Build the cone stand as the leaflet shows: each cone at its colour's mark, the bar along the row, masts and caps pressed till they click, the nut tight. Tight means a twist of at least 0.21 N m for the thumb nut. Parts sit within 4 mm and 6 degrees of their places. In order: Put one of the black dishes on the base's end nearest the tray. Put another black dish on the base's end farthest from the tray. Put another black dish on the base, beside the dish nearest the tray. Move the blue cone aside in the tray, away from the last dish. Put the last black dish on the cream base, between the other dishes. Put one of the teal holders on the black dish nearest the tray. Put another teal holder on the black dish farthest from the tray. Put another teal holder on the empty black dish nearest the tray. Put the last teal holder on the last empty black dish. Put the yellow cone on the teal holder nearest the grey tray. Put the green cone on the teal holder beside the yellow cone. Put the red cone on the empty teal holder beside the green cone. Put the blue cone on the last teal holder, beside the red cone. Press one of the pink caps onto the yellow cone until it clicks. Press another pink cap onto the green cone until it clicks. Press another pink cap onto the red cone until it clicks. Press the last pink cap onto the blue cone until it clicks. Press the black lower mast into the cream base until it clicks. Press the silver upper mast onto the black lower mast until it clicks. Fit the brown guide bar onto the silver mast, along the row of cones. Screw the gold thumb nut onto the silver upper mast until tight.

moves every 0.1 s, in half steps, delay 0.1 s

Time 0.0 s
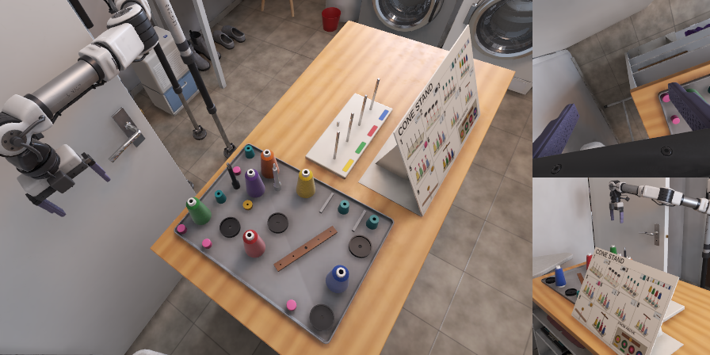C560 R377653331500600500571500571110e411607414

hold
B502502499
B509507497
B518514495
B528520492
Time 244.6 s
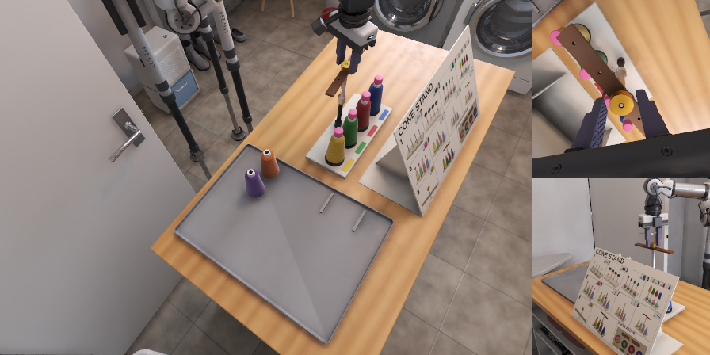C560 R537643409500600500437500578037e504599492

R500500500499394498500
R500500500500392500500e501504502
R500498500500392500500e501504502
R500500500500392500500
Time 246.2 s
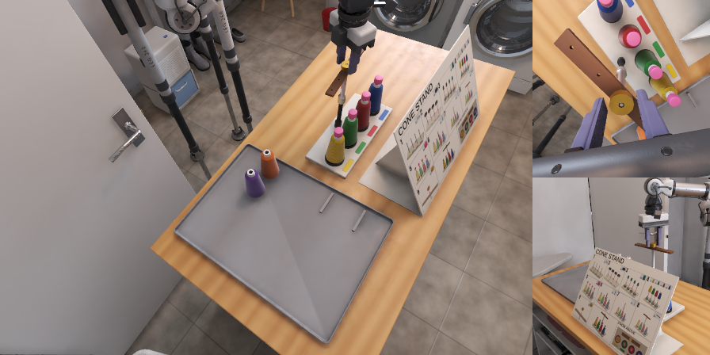C560 R537643409500600500557500418037e503599492

R500498500500392500500
R500500500500396500463e497494500
R500500500500418500500
R500500500500446500500
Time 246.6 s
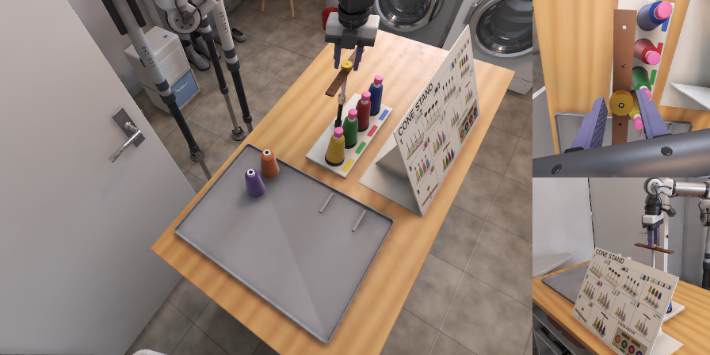C560 R537643409500600500596500471037e503597492

R500500500500474500500
hold
R500500500500498500500
hold
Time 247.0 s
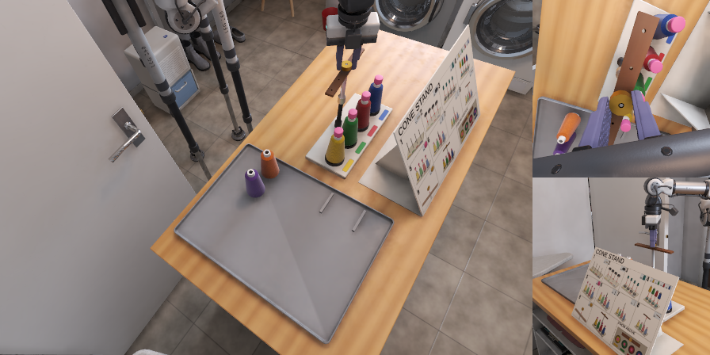C560 R537643409500600500600500495026e502596492

hold
hold
R500500500500518500500
R500500500500538500500
R500500500500568500500
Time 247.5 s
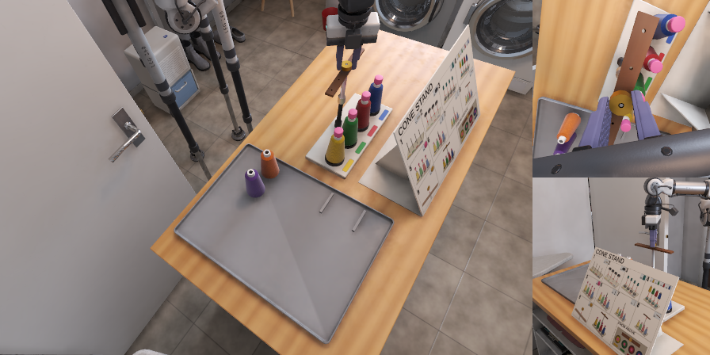C560 R537643409500600500600500495026e502596492

R500500500500592500500
R500500500500604500500
R500500500500606500500
R500500500500608500500
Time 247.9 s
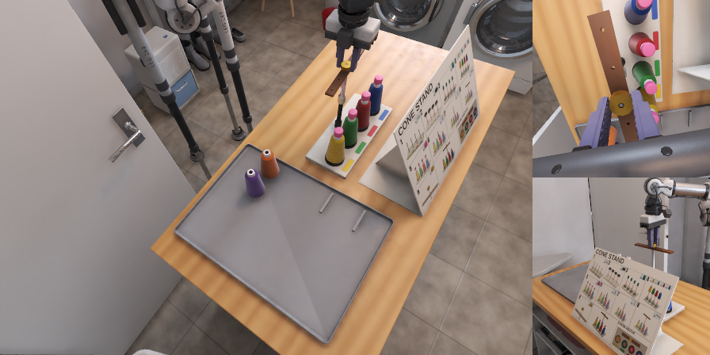C560 R537643409500600500584500445026e504600492

R500500500500608500500
R500500500500608500500
R500500500500608500500
R500500500500608500500
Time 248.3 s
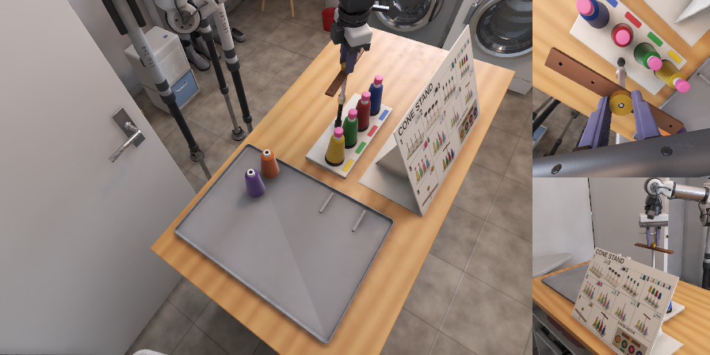C560 R537643409500600500523500403026e506604492

R500500500500608500500
R500500500500608500500e503508497
R500500500500608500500e498498501
R500500500500608500500
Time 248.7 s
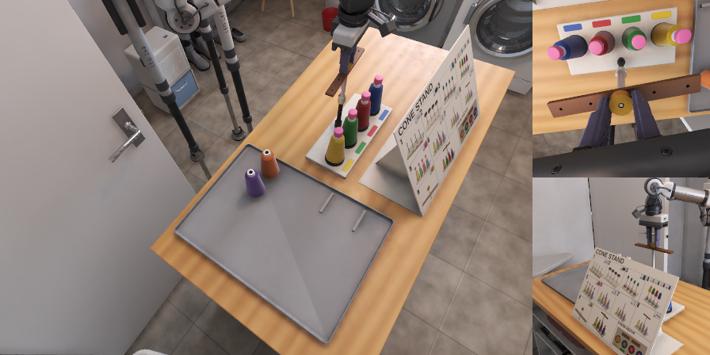C560 R537643409500600500440500420026e507608491

R500500500500608500500
R500500500500608500500e498496501
R500500500500608500500
R498500501500608500500
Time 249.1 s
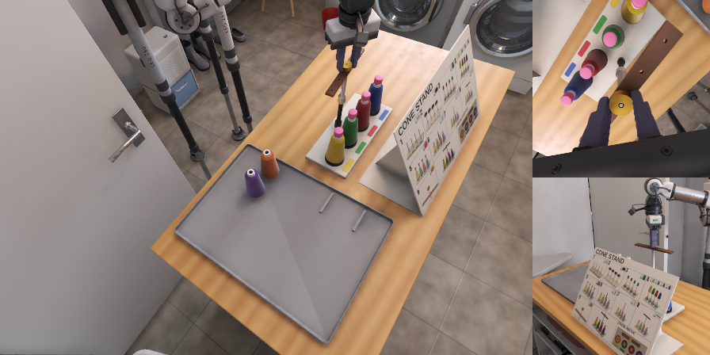C560 R537643409500600500403500475026e507608491

R500500500500608500500e502506499
R500500500500606500500e496486501
R500500500500606500500
R500500500500608500500
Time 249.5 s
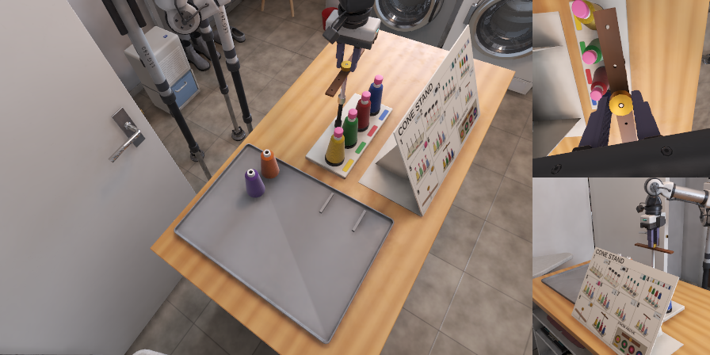C560 R537643409500600500413500549026e507608491

R500500500500608500500e502500496
R500500500500608500500e495488504
R500500500500608500500
R500500500500608500500
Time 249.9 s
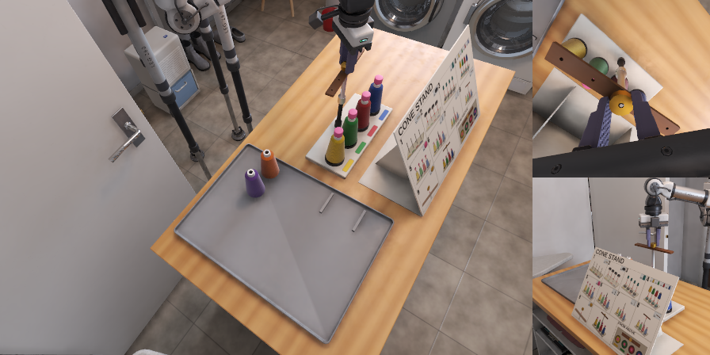C560 R537643409500600500471500596026e507607492

R500500500500608500500e498496501
R500500500500608500500
R500500500500604500500e500500500
R500500500500582500500
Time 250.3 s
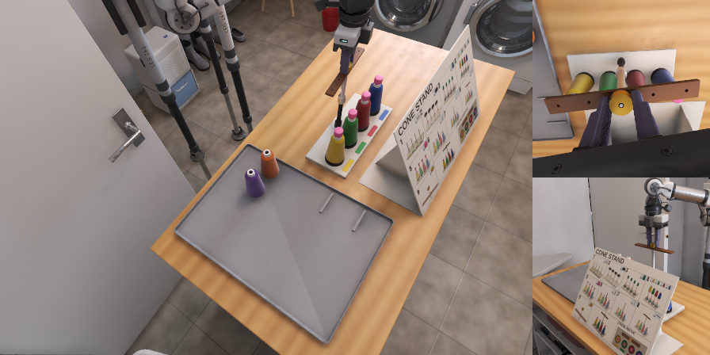C560 R537643409500600500554500584026e507608492

R500500500500554500511
R500500500500528500500
hold
hold
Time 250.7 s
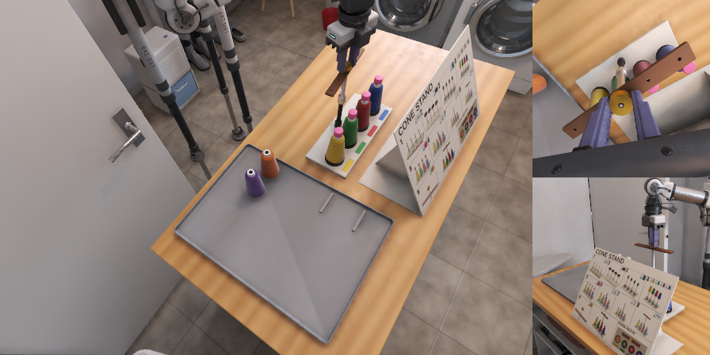C560 R537643409500600500584500554026e507609491

hold
hold
R500500500500498500500
R500500500500484500500
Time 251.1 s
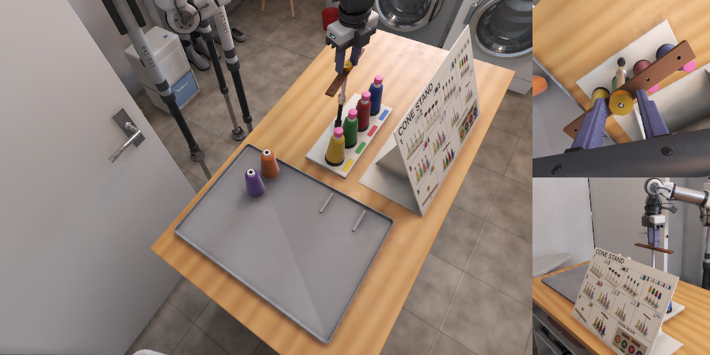C560 R537643409500600500585500553037e507609491

R500500500500464500500
R500500500500432500500
R498500501500406500500
R500500500500392500500
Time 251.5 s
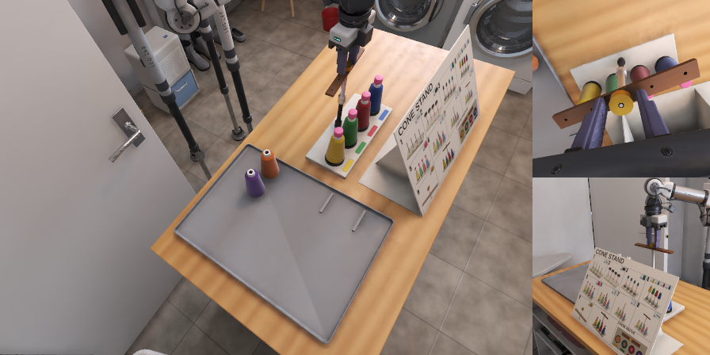C560 R537643409500600500561500579037e507608491

R500500500500390500500
R500500500500390500500
R500500500500390500500
R500500500500388500500
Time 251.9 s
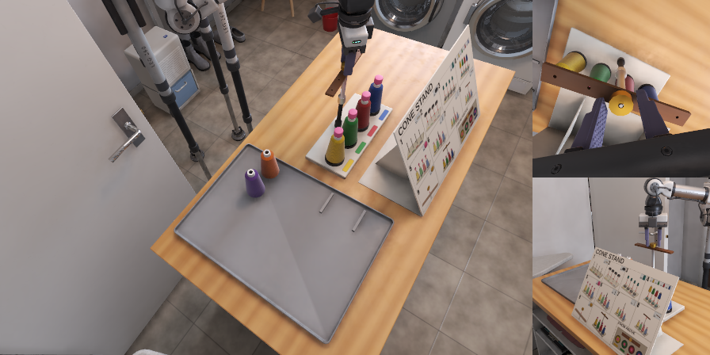C560 R537643409500600500488500599037e505604492

R500500500500388500500
R500500500500390500500
R500500500500390500500e496490501
R500498500499388498500
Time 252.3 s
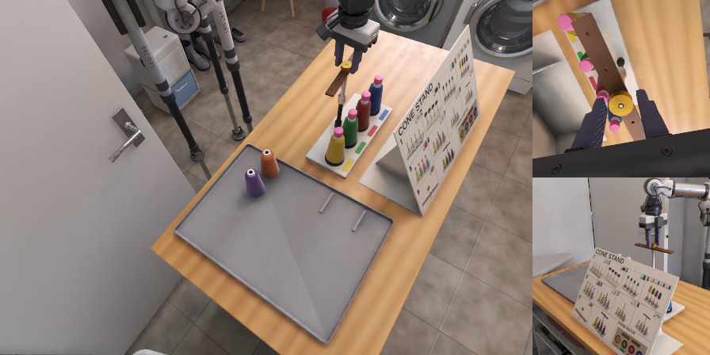C560 R537643409500600500427499569037e503599492

R500500500499388498500e497494503
R500500500500390500500e501506502
R500500500500390500500
R500500500500390500500e500502500
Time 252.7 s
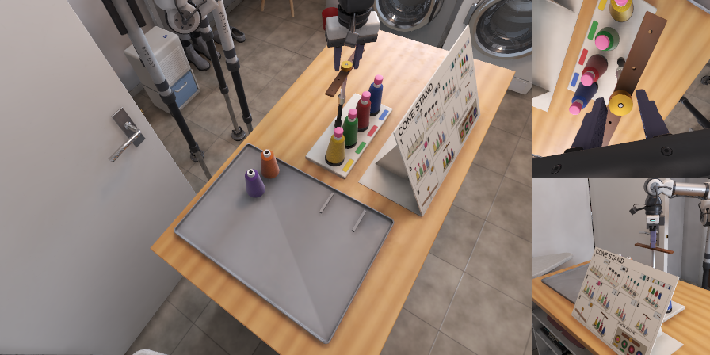C560 R537643409500600500401500487037e503598492

R500500500500390500500e501504502
R500500500500390500500
R500500500500388500500e501502502
R500500500500388500500
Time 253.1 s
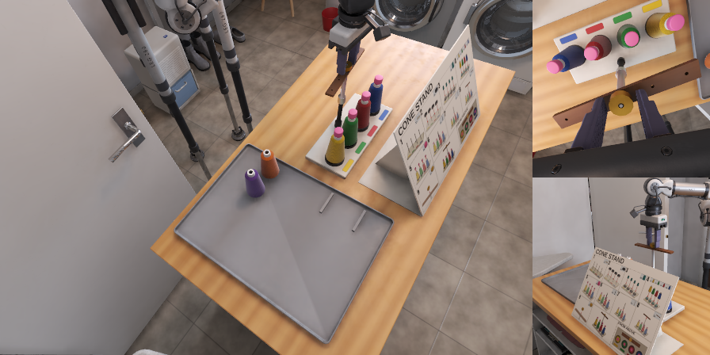C560 R537643409500600500440500420037e503598492

R500500500500390500500e503508500
R500498500500390500500e503506500
R500500500500390500500
R500500500500388500500e501502502
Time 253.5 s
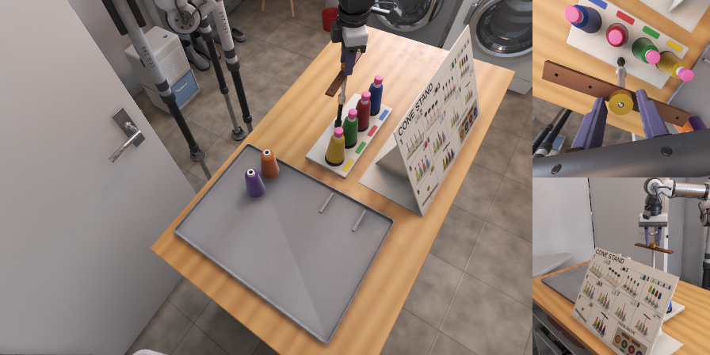C560 R537643409499600500514500401037e503599492

R500500500502392499463
R500502500500416500500e498498501
R500500500500446500500
R500500500500472500500
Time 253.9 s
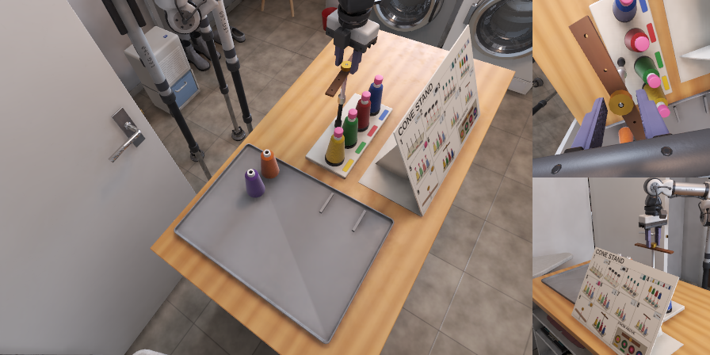C560 R537643409500600500573500431037e503598492

hold
hold
hold
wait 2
R500500500500518500500
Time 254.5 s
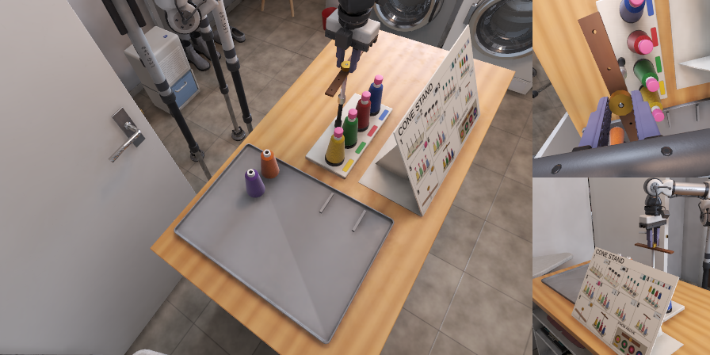C560 R537643409500600500578500437026e503597492

R500500500500538500500
R500500500500566500500
R500500500500590500500
R500500500500604500500
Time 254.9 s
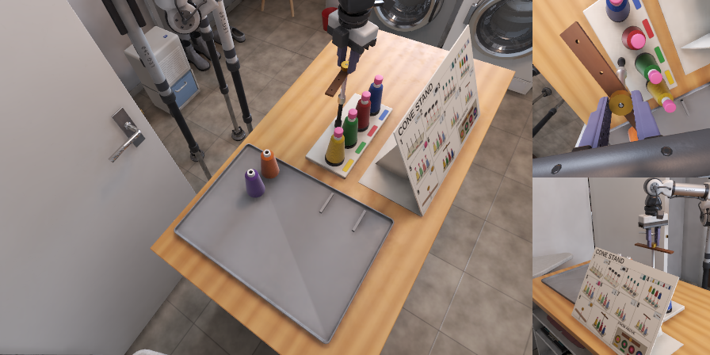C560 R537643409500600500559500420026e503599492

R500500500500606500500
R500500500500606500500
R500500500500606500500
R500500500500608500500
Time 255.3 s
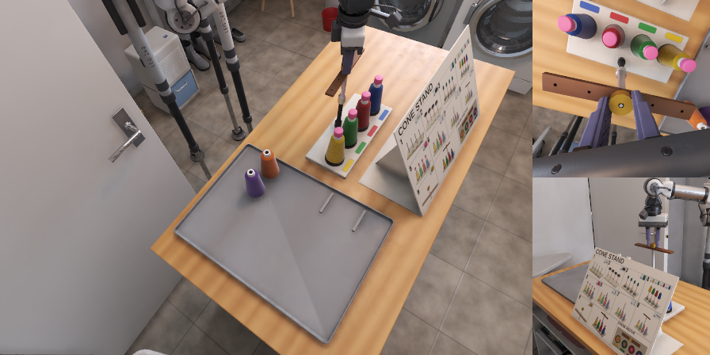C560 R537643409500600500480500402026e505604492

R500500500500608500500
R500500500500606500500
R500500500500606500500e500500500
R500500500500606500500
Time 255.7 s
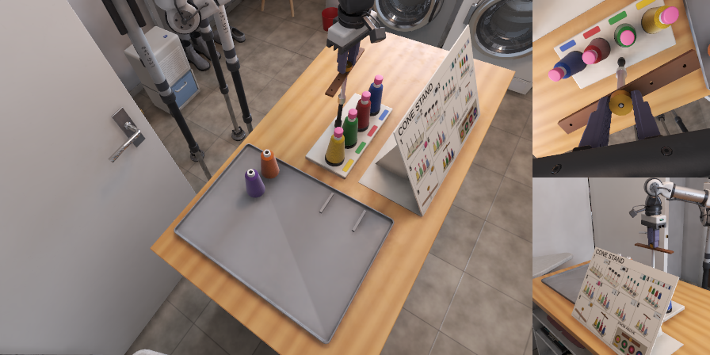C560 R537643409500600500418500443026e507608491

R500500500500606500500
R500500500500606500500
R500500500500606500500e497492503
R500500500500606500500
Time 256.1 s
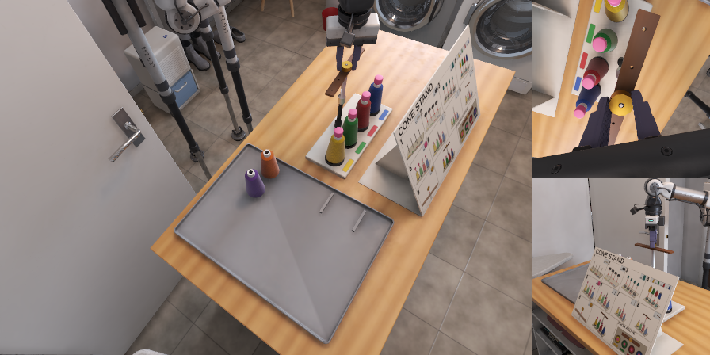C560 R537643409500600500401500515026e507609491

R500500500500608500500
R500500500501608502500e502506499
R500500500501606502500e496486501
R500500500500606500500
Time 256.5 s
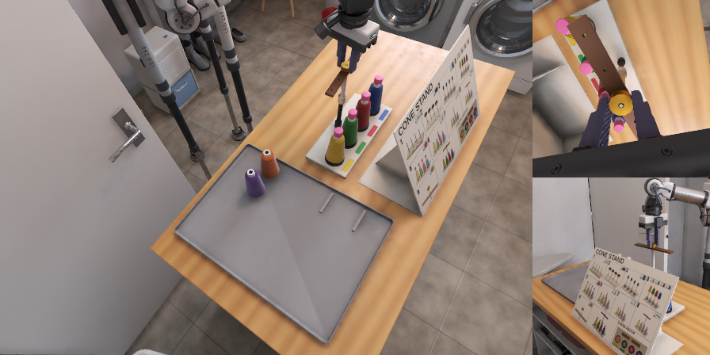C560 R537644409500600500432500573026e507609491

R498500501500606500500
R500500500500608500500e500500497
R500500500502600499500e496486498
R500500500500560500500
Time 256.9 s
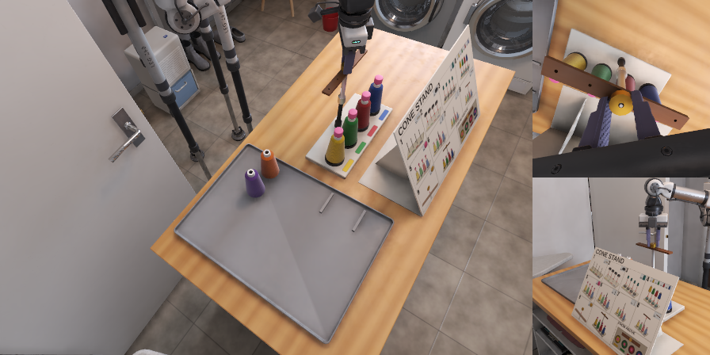C560 R537644409500600499509501600026e507608492

R500500500500518500500
hold
hold
R500500500500496500500
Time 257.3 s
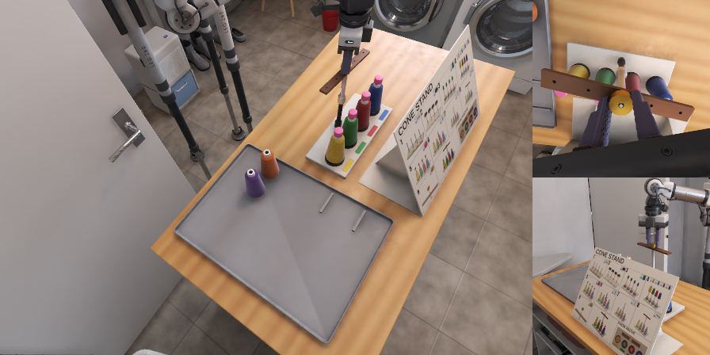C560 R537644409500600499525501597026e507607492

R500500500500494500500
R500500500500492500500
R500500500500492500500
R500500500500492500500
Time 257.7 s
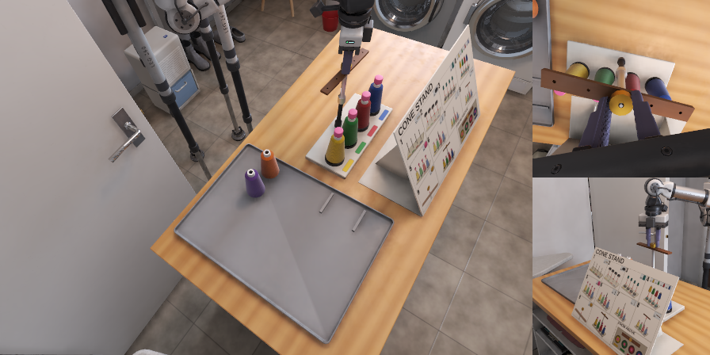C560 R537644409500600499522501598026e507607492

R500500500500492500500
R500500500500492500500
R500500500500492500500
hold
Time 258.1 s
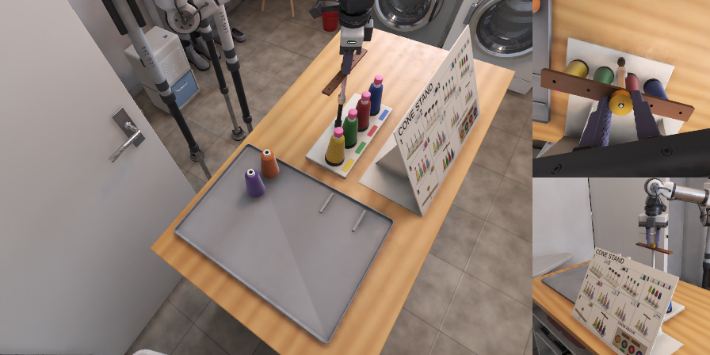C560 R537644409500600499516501599026e506607492

hold
R500500500500500500512
hold
hold
hold
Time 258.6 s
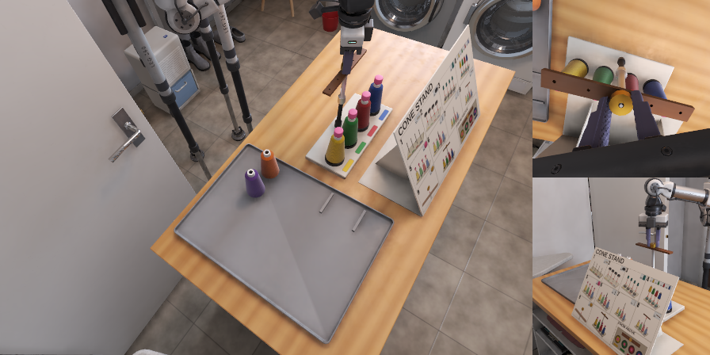C560 R537644409500600499514501599027e506607492

hold
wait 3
R500488500500500500506
R498474501500500500525
R494452502
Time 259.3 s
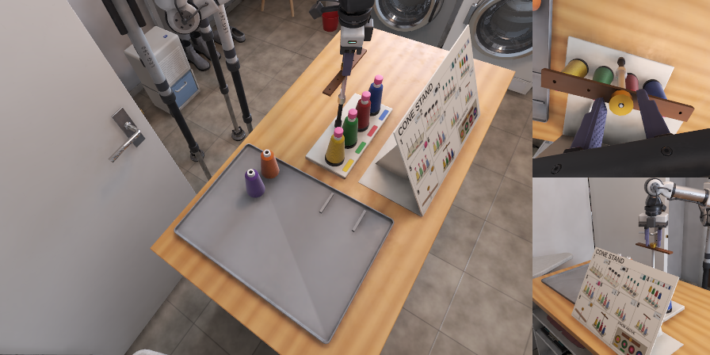C560 R537643409500600500514500599038e506606492

R489438506500500500538
R476438515
R461452525500500500524
R440470537
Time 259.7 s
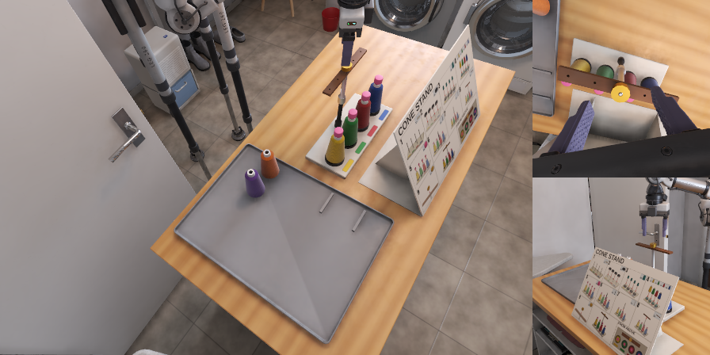C560 R534632411500600499514501599076e504601492

R422484547501500502511
R413492554e475486570
R411494556501500502508
R416494552
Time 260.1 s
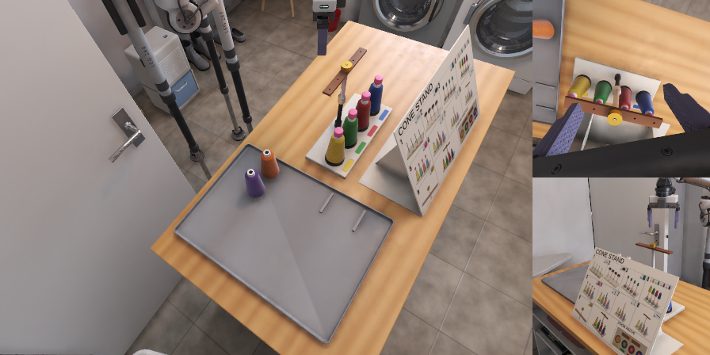C560 R520627419500600500514500599099e500598503

R426494546500500500503e486510548
R444496533e493514532
R465500521
R485500510
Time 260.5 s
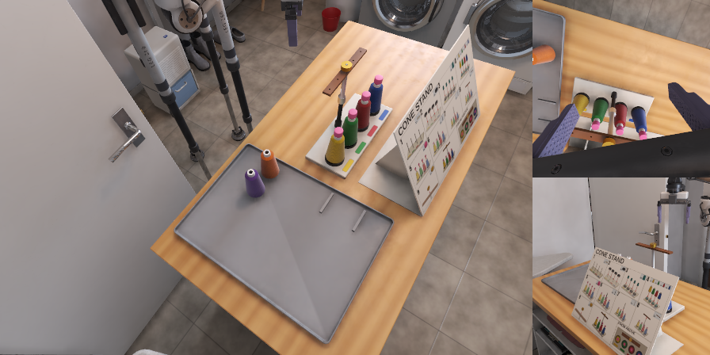C560 R506626428501600499514500599110e497598514

hold
hold
hold
hold
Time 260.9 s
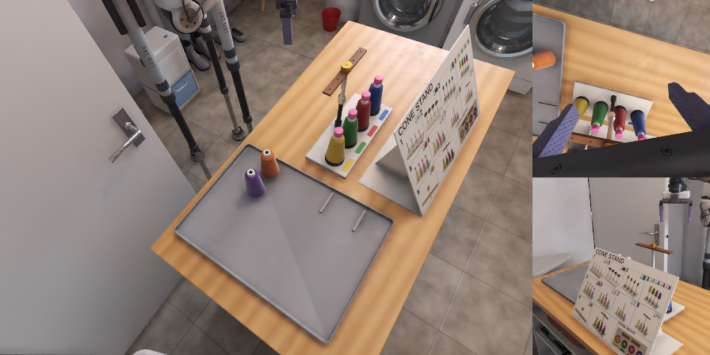C560 R503626430500600500514500599110e496599515

hold
hold
hold
hold
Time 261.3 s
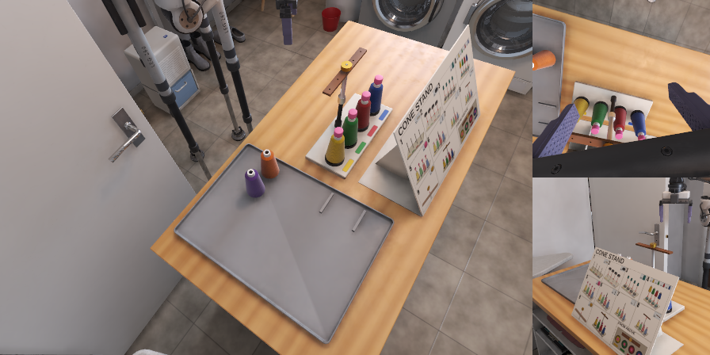C560 R503626430500600500514500599110e496599515

hold
hold
hold
hold
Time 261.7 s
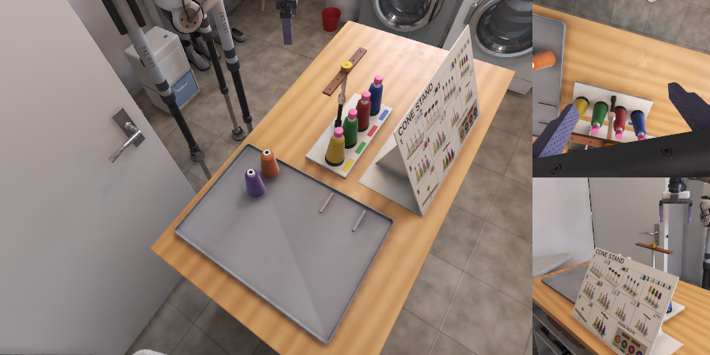C560 R503626430500600500514500599110e496599515

done
